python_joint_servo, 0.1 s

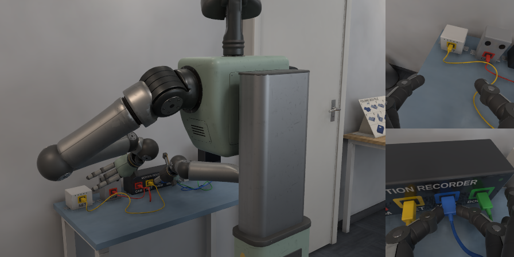R joints 9 -4 -26 83 38 -36 81, 670 -123 825, 81 -16 -56, -12 -99 10, 12, tips 0 -15 143, 23 81 144, 0 15 146, -23 84 143. L joints 38 50 -70 132 -42 -94 -143, 498 204 956, 78 22 -58, 26 -97 -2, 71, tips 0 45 145, 23 -102 129, 0 -43 147, -23 -103 129. Torso joints 799. Base. Camera -818 795 1423, 79 -58 -20, -59 -80 -1
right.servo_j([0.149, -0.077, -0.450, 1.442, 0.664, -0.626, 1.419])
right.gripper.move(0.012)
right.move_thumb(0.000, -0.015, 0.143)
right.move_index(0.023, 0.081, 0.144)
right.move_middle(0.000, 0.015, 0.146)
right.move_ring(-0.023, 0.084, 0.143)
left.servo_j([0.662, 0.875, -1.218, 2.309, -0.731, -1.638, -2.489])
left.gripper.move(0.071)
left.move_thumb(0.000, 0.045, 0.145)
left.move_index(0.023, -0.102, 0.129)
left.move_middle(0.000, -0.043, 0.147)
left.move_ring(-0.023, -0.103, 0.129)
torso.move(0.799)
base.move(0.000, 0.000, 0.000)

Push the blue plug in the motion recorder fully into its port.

right.servo_j([0.142, -0.075, -0.452, 1.454, 0.667, -0.627, 1.415])
right.gripper.move(0.000)
right.move_thumb(0.000, 0.020, 0.121)
right.move_middle(0.000, -0.037, 0.103)
right.move_ring(-0.023, 0.089, 0.139)
left.servo_j([0.661, 0.876, -1.219, 2.312, -0.731, -1.641, -2.488])
left.move_middle(0.000, -0.043, 0.146)
